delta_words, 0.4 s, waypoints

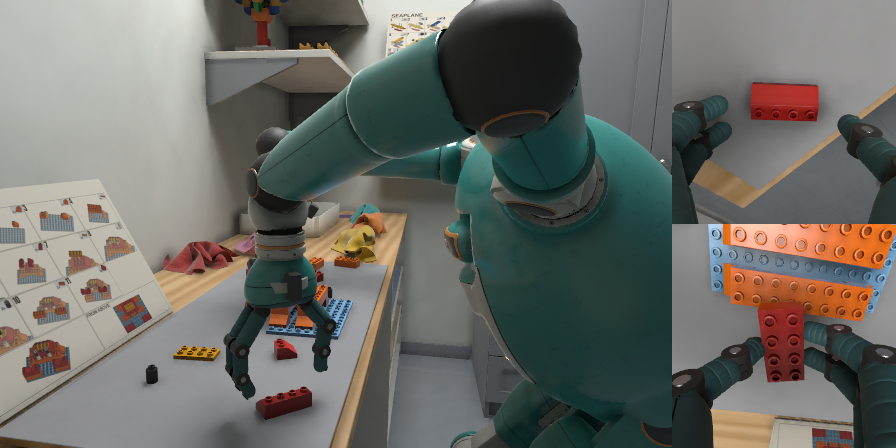R -116 239 913, -1 100 -1, 3 -1 -100, 27, tips 0 -23 145, 12 21 147, -12 21 146. L -61 277 563, 2 100 1, 86 -2 51, 85, tips 0 52 145, 12 -51 147, -12 -50 147. Base. Camera 338, 0 16 99, 100 -1 0

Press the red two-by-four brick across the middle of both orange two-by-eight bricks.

R right 45 down 8 near 19 cw 11 tipright 1 close 15t500513496i500490497m500491498 L right 0 open 1t500500500i500500500m500500500
